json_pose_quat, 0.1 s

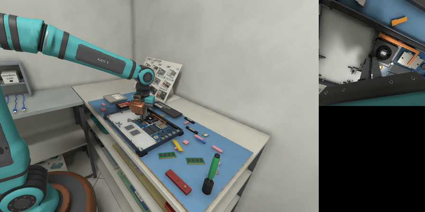R 595 24 43, 0 0 -100, 74 -68 0, 5. Camera 328 -593 431, 46 78 -43, 87 -49 5
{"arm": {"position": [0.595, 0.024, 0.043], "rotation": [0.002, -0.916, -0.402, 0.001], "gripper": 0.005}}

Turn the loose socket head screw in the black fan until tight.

{"arm": {"position": [0.595, 0.024, 0.044], "rotation": [-0.002, -0.772, -0.636, 0.000], "gripper": 0.020}}
